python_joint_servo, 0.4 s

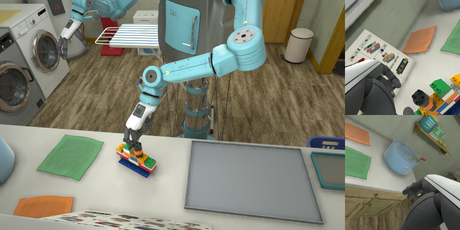R joints 30 45 -18 116 38 -89 30, 476 -308 282, 0 0 -100, 100 0 0, 96, tips 15 -12 123, 21 106 124, 4 106 125. L joints 78 41 -102 93 38 -61 85, 543 224 172, 0 0 -100, -98 -21 0, 28, tips 16 -18 108, 16 -77 110, 7 -44 69. Torso joints 509. Base. Camera 823 729 794, -48 -56 -68, -73 68 -5
right.servo_j([0.516, 0.787, -0.313, 2.020, 0.669, -1.550, 0.527])
right.gripper.move(0.096)
right.move_thumb(0.015, -0.012, 0.123)
right.move_index(0.021, 0.106, 0.124)
right.move_middle(0.004, 0.106, 0.125)
left.servo_j([1.365, 0.707, -1.787, 1.625, 0.671, -1.063, 1.482])
left.gripper.move(0.028)
left.move_thumb(0.016, -0.018, 0.108)
left.move_index(0.016, -0.077, 0.110)
left.move_middle(0.007, -0.044, 0.069)
torso.move(0.509)
base.move(0.000, 0.000, 0.000)

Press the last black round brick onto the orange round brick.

right.servo_j([0.518, 0.788, -0.312, 2.021, 0.671, -1.553, 0.527])
left.servo_j([1.399, 0.942, -1.818, 1.919, 0.624, -1.114, 1.520])
left.gripper.move(0.039)
left.move_thumb(0.015, -0.010, 0.115)
left.move_index(0.016, -0.084, 0.116)
left.move_middle(0.007, -0.044, 0.073)
torso.move(0.508)
